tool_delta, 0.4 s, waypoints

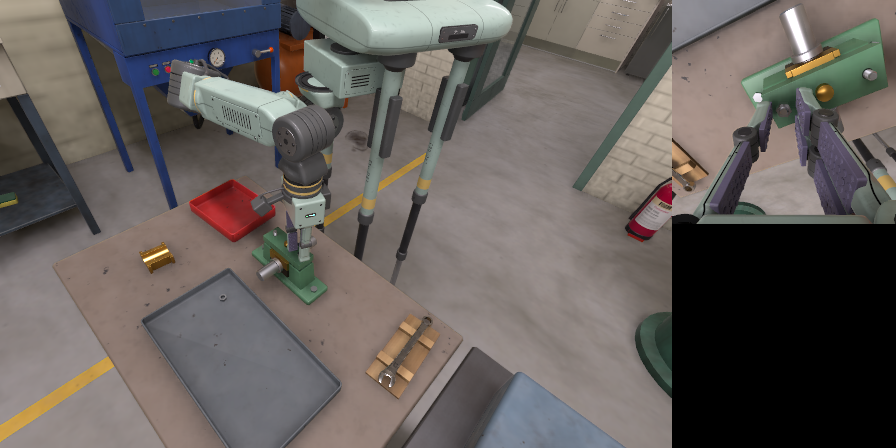R -25 506 463, 0 100 0, -38 0 92, 21. Base. Camera 620, 6 69 73, 100 -8 0

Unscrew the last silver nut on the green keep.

R500500504500500563500 B500500500
